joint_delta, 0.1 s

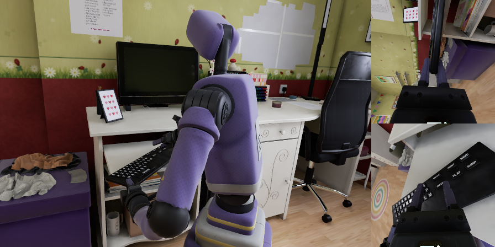R joints 29 63 -64 137 -22 -77 -61, 370 -191 693, 86 -14 -49, -37 -83 -42, 40. L joints 13 41 -54 94 36 28 82, 358 55 627, 73 -68 -1, 0 0 -100, 13. Torso joints 169. Camera -72 680 1062, 34 -90 -27, -93 -36 6

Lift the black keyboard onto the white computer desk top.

R435406449479303477646500 L518543493474500545548487
